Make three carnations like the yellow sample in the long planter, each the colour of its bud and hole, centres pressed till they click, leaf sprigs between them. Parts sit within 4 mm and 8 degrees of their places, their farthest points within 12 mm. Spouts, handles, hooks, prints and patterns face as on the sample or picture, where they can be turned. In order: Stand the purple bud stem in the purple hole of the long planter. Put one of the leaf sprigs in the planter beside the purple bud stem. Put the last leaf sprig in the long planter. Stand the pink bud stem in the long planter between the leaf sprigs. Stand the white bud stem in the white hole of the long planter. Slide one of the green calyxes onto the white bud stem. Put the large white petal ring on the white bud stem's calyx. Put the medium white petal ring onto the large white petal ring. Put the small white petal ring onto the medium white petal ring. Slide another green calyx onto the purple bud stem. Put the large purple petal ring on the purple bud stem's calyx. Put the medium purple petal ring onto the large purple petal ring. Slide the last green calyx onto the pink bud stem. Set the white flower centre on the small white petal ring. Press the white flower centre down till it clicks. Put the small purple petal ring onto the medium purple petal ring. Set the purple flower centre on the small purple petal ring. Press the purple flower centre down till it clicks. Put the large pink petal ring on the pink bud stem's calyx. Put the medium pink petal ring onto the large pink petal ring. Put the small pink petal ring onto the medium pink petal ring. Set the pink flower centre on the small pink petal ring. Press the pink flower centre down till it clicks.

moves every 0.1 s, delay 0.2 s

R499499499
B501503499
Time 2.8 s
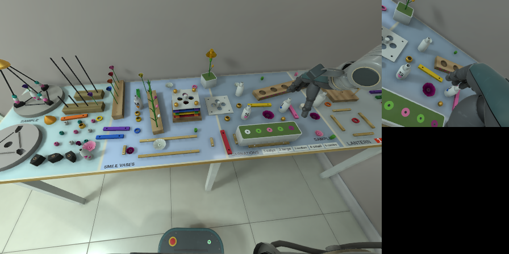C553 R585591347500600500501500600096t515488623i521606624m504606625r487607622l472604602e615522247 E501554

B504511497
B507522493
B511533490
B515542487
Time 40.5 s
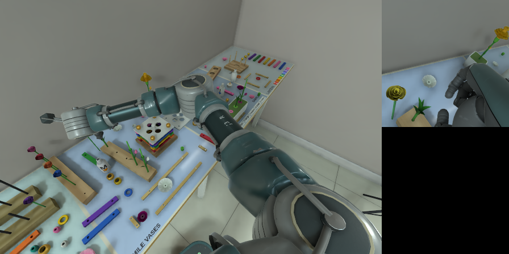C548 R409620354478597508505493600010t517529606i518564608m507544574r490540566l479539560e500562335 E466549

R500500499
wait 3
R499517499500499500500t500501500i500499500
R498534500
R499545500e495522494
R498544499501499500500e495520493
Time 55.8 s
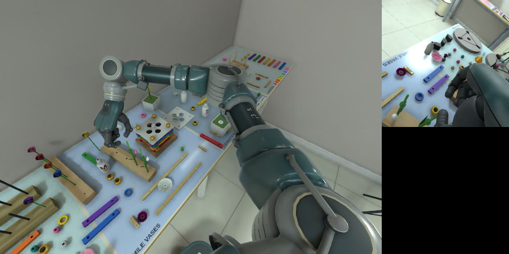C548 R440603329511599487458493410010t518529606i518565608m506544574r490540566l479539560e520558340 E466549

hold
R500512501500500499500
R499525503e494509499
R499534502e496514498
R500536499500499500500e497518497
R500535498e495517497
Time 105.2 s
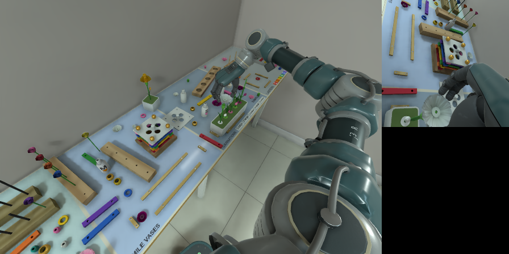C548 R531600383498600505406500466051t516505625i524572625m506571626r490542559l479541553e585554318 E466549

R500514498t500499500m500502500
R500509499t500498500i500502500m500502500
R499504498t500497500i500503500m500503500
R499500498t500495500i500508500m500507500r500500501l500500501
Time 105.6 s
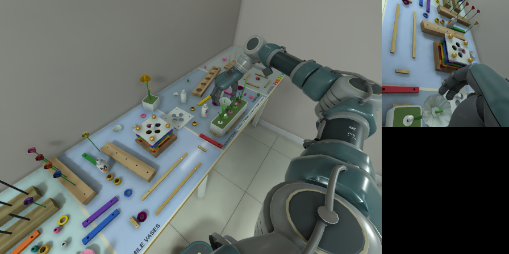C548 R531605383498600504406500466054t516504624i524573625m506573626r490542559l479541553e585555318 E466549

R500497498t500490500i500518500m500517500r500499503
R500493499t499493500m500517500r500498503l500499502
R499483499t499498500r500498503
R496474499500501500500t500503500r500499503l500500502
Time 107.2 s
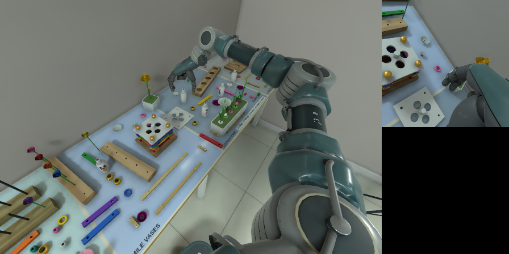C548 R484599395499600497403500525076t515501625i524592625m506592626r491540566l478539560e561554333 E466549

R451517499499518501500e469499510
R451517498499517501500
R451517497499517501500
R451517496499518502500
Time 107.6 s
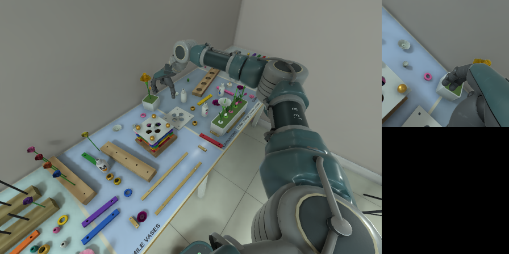C548 R462607396497600494413500549076t515501625i524592625m506592626r491540566l478539560e547554338 E466549

R452516494499518502500
R452515492499517502500
R451514491499517502500e454502500
R450513489499518502500e451503497
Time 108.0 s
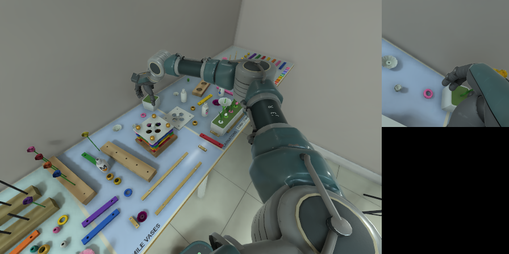C548 R441614395493600493429500570076t515501625i524592625m506592626r491540566l478539560e530555340 E466549

R451511487499518502500e449503494
R452512485500517502500
R454515484500517502500
R460518483500517502500
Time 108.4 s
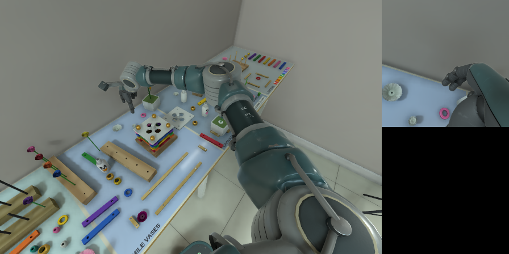C548 R417621390488599494452500588076t515501625i524592625m506592626r491540566l478539560e509557338 E466549

R476513489500511502500
R492506496
hold
hold
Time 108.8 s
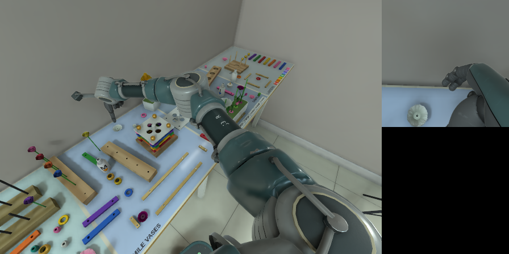C548 R406627386486599495467500594076t515501625i524592625m506592626r491540566l478539560e497561334 E466549

hold
hold
R497513496500500499500t500501500i500498500m500498500
R494528494t500503500i500495500m500495500
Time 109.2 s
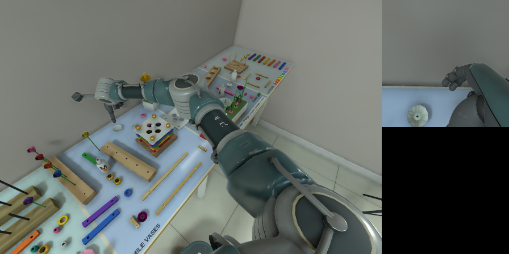C548 R405627386485599495466500594076t515501625i524592625m506592626r491540566l478539560e496561333 E466549

R492536493
R494535496t500503500i500495500m500495500
R496530497t500503500i500495500m500495500
R498522497t500503500i500495500m500495500
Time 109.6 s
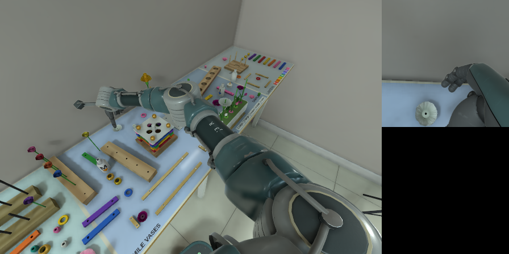C548 R403641385486599495466500594068t515504625i524587625m506587626r491540566l478539560e490569329 E466549

R498513497t500503500i500495500m500495500
R499507498t500503500i500495500m500495500
Rt500503500i500495500m500494500
Rt500504500i500495500m500494500
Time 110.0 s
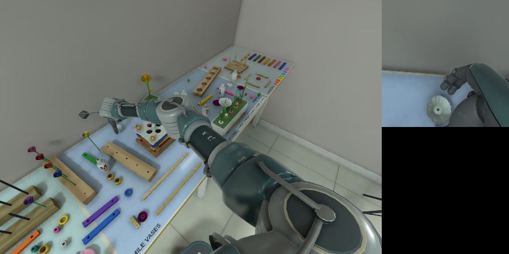C548 R402648385486599495467500594060t515507625i524581625m506582626r491540566l478539560e487574326 E466549

Rt500504500i500495500m500494500
Rt500504500i500495500m500494500
Rt500504500i500495500m500494500
Rt500505500i500495500m500494500
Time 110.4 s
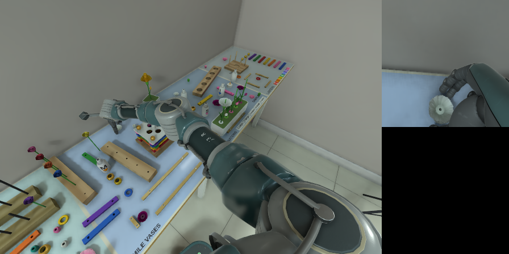C548 R402649385486599495467500594049t515511625i524575626m506575626r491540566l478539560e487574326 E466549

Rt500505500i500494500m500494500
R501499498t499500500i500494500m500499499
R501493498i500494500e499494502
R501483498t500505499i499499499m500496498
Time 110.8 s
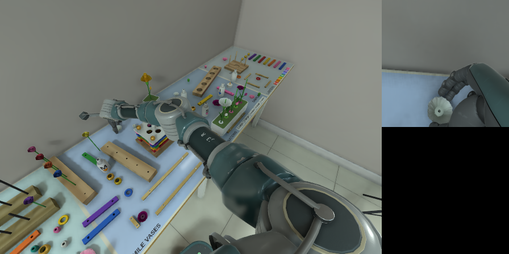C548 R402649385486599495467500594041t515513625i524568626m506570626r491540566l478539560e487574326 E466549

R504470498500497500500t501510499i499499499m500495499r499500498l501501498
R509459498500492500500t501508499i499500499r499500497
R519455499500489499500l501500497
R530458499500488499500i500498500r500500497l500500498e543475520
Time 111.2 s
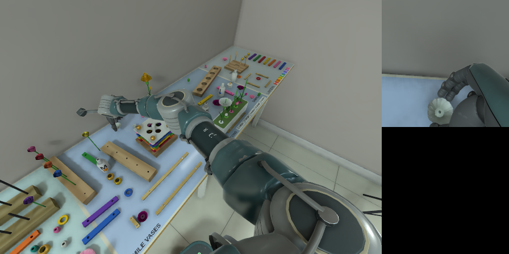C548 R403640385486599495463500593040t515514624i524568625m506569625r490540565l479539559e494566332 E466549

R539466500500488500500t500507500i500497500l500500498e550479518
R544473500499488500500m500495499r500501497l500500498e553484513
R547479499499488500500l500501498e553488509
R549482499499488500500r500501498
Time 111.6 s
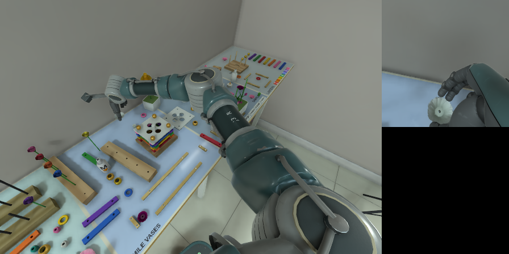C548 R417623385488599493448500585040t515514624i524568626m506569626r490540562l479540556e515556339 E466549

R550485500499488499500
R550485500500487499500
R550487500500487500500
R550487500500488500500
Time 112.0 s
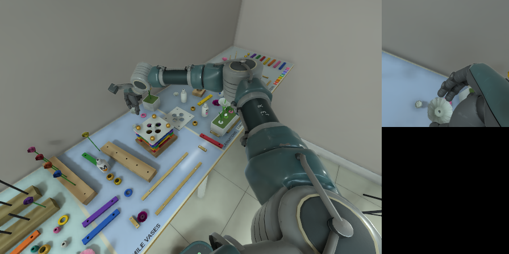C548 R441615385490599491431500573040t515514625i524568626m506569626r490541560l478541554e538553340 E466549

R550487500499488500500
R550487500499488499500e538498489
R551487500500488499500e537496487
R550486499500488500500
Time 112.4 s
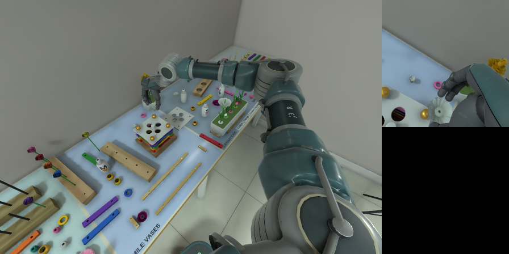C548 R463609385492599489419500559040t515514625i524568626m506569626r490541559l478541554e557553335 E466549

R550486500500488500500
R550487500500488500500
R550486500500487500500
R550485500499487499500
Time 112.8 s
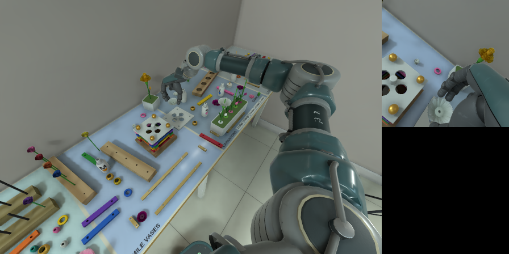C548 R485603386493599488410499544040t515514625i524568626m506569626r490541559l478541554e571552328 E466549

R549484500500488499500
R549484500500488500500
R549483500500488500500
R549482500500488499500
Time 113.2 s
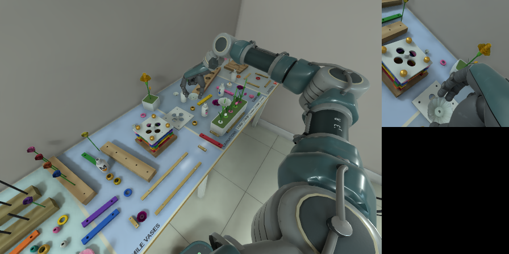C548 R507596386496599487404499526040t515514625i524568626m506569626r490541559l478541554e580552322 E466549

R548481500500488499500t501508499m500495498l501500499
R548481500500488500500e503494497
R537487499500490500500
R517495499
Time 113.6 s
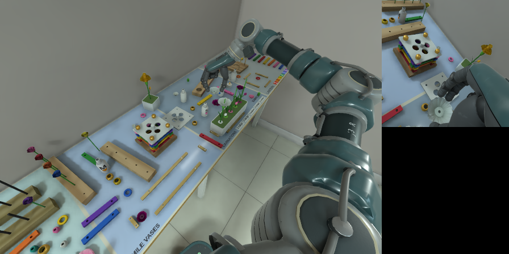C548 R528589386498599487400499509040t516514625i524568626m506569626r490541559l479541554e583551319 E466549

R503501499
hold
hold
R500499498500500499500
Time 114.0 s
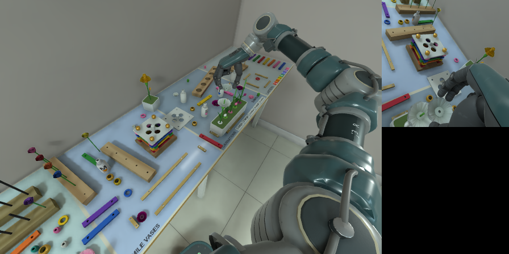C548 R533589386499599487400499504040t516514625i524568626m506569626r490541559l479541554e583551319 E466549

hold
hold
R499512492498500501500
R499522486497500502500
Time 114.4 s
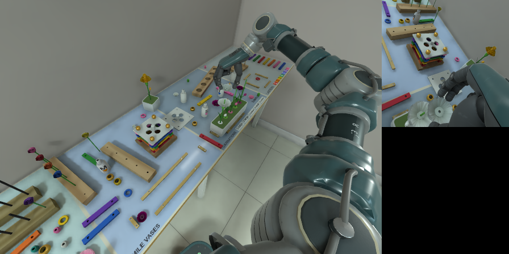C548 R533589386499599486400500504040t516514625i524568626m506569626r490541559l479541554e583551319 E466549

R500521489
R499513495
R499510498
R499510498
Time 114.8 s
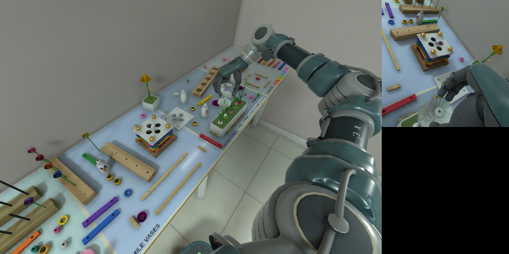C548 R532596383498599484400498504040t516514625i524568626m506569626r490541559l479541554e585552317 E466549

hold
R500501498
hold
hold
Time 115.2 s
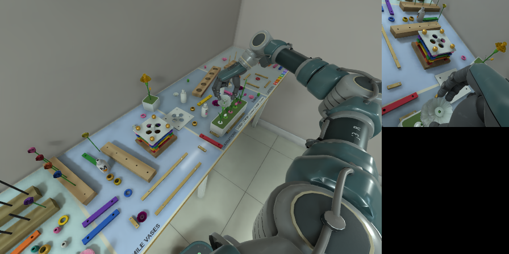C548 R532599383498599484400498504040t516514625i524568626m506569626r490541559l479541554e586553317 E466549

R500503499t500504500i500499500m500497499
R500506499t500501500i500499500m500499500
R499506498t500499500i500501500m500501500
R499504498t500498500i500502500m500502500
Rt500498500i500503500m500503500
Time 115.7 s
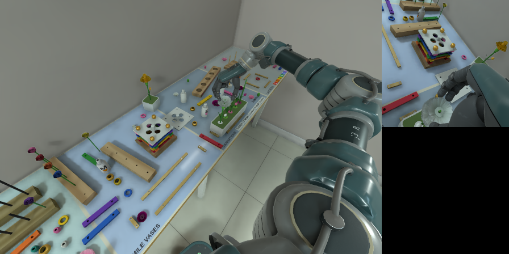C548 R533601383498599484400498504041t516513625i524568626m506570626r490541559l479541554e586553317 E466549

Rt500497500i500503500m500503500
R500497499t500493500i500512500m500511500r500500502l500500502
R500494499t500491500i500516500m500514500r500498503l500500503
R500488498t499495500r500498503
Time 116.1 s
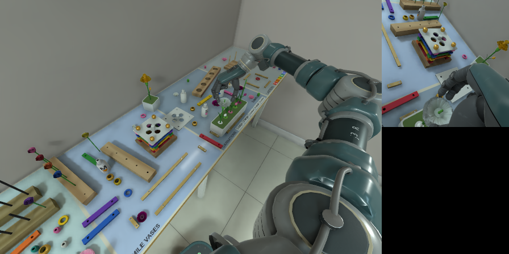C548 R532602383498599484400498504050t516509625i524573626m507575626r490541560l479541554e585553317 E466549

R497482497t499500499r500499503
R483475494t500503500l500500502
R468472491t500503500r500500502
R456478488r500500502
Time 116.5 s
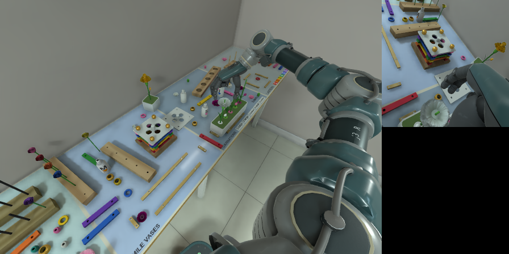C548 R529595382497599484400498504066t515505624i524587626m507586626r490540563l478541557e585552317 E466549

R450488486l500499501
R448495486500502500500
R448497486500504500500r500501501
R448499485500505500500l501499501
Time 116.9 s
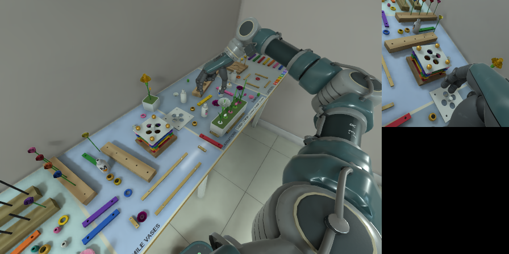C548 R512589378498599484400499505064t515507625i524587626m507586626r490540565l478540558e580552322 E466549

R448500485500506500500
R448500486500507501500
R447499486500507501500
R448498485501507500500
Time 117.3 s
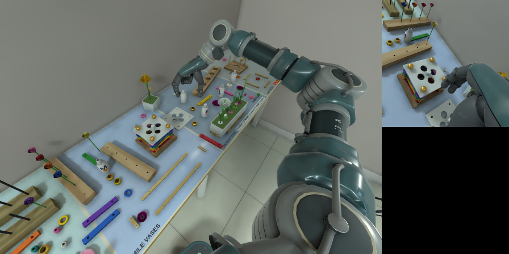C548 R486589372496599484401499514064t515507625i524587626m507586626r490540566l479539559e573553327 E466549

R448498485501507500500
R448497485500507501500
R452496487500506501500
R470497491501504500500
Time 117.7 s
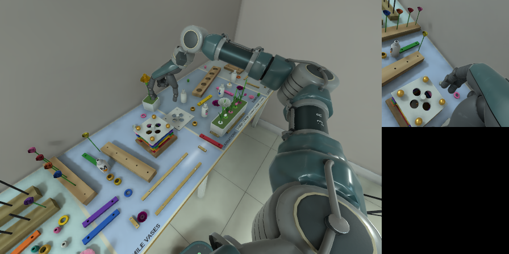C548 R464588367495599484403499524064t515507625i524587626m507586626r490540566l479539560e561553333 E466549

hold
hold
hold
hold
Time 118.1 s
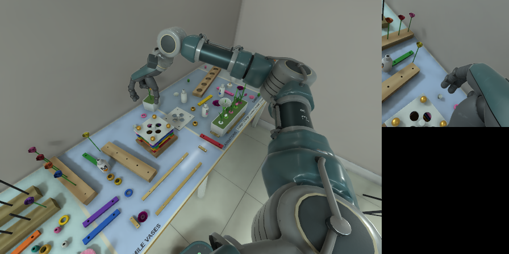C548 R456588365494599485404499528064t515507625i524587626m507586626r490540566l479539560e556553335 E466549

hold
hold
R499500499
hold
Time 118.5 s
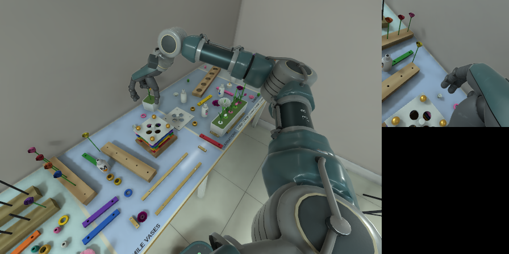C548 R456588365494599485404498528064t515507625i524587626m507586626r490540566l479539560e556553335 E466549

hold
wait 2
B500497501
B501494501
B501490502
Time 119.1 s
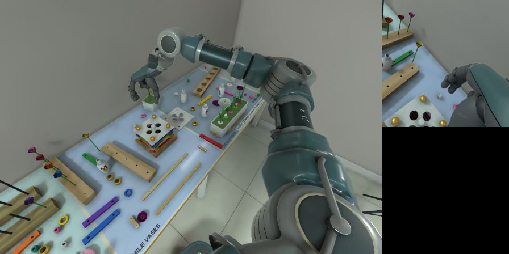C548 R456588365494599485404499528064t515507625i524587626m507586626r490540566l479539560e556553336 E466549

B502487503
B502483504
B502481504
B502478505
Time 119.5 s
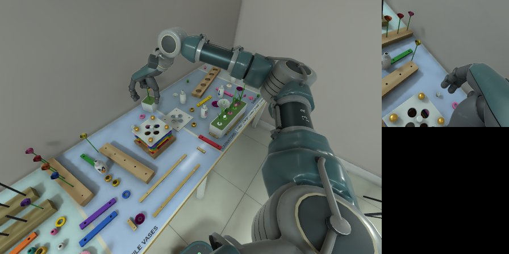C548 R456588366494599485404498528064t515507625i524587626m507586626r490540566l479539560e557553336 E466549

B503475506
B504472507
B504470507
B504467507
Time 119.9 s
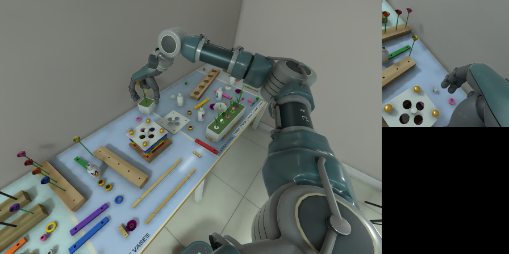C548 R456588366494599485404498528064t515507625i524587626m507586626r490540566l479539560e556553336 E466549

B504464508
B505462509
B505460509
B505458509
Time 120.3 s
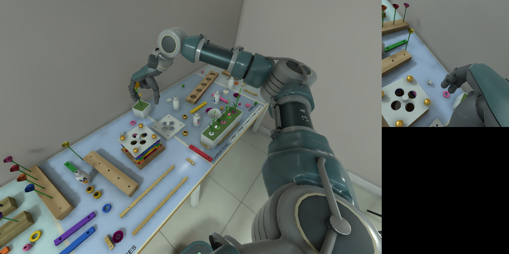C548 R456588365494599485404498528064t515507625i524587626m507586626r490540566l479539560e556553336 E466549

B505456510
B506454511
B506452511
B506450511
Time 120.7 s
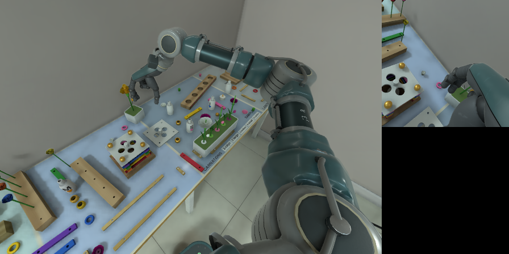C548 R456588365494599485404498528064t515507625i524587626m507586626r490540566l479539560e558553338 E466549

B506449512
B507448512
B507447512
B507447512
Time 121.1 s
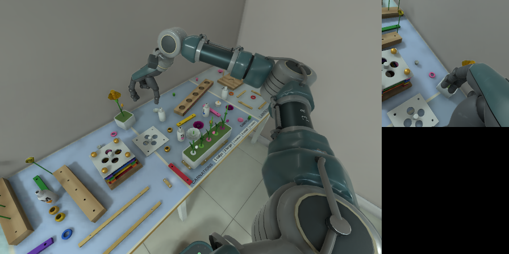C548 R456588365494599485404498528064t515507625i524587626m507586626r490540566l479539560e558553338 E466549

B506446513
B506446513
B507445513
B507445512
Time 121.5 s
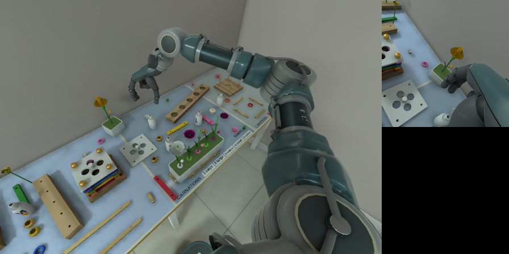C548 R456588365494599485404498528064t515507625i524587626m507586626r490540566l479539560e556553335 E466549

B507445512
B507446512
B507447512
B507447512
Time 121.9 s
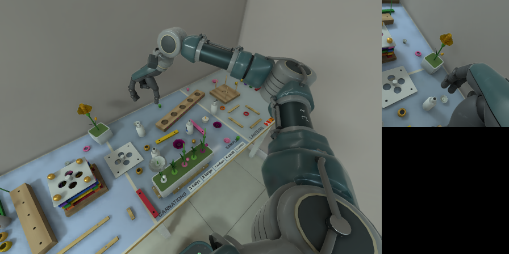C548 R456588365494599485404498528064t515507625i524587626m507586626r490540566l479539560e556553335 E466549

B507448512
B506449512
B506451512
B506452511
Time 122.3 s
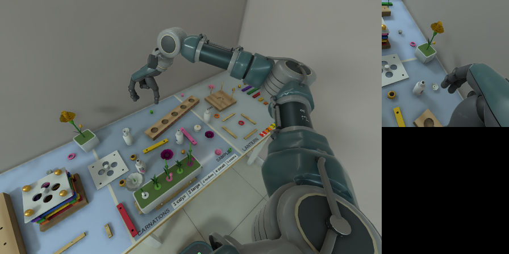C548 R456588365494599485404498528064t515507625i524587626m507586626r490540566l479539560e556553335 E466549

B506454510
B505456510
B505457510
B505459510
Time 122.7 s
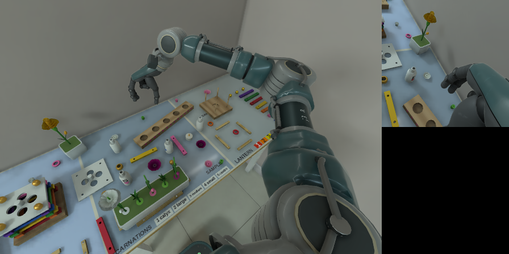C548 R456588365494599485404498528064t515507625i524587626m507586626r490540566l479539560e557553337 E466549

B505462509
B504465508
B504467507
B503469507
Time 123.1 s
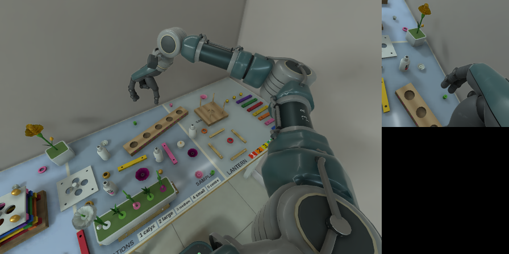C548 R456588365494599485404498528064t515507625i524587626m507586626r490540566l479539560e557553337 E466549

B503472506
B503475506
B503478505
B502481505
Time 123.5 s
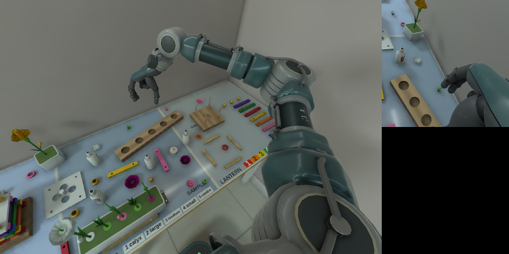C548 R456588365494599485404498528064t515507625i524587626m507586626r490540566l479539560e556553336 E466549

B502484504
B502487503
B501490502
B501494501
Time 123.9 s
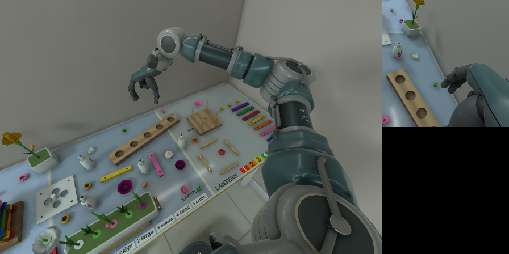C548 R456588365494599485404498528064t515507625i524587626m507586626r490540566l479539560e556553335 E466549

B500497501
hold
hold
hold
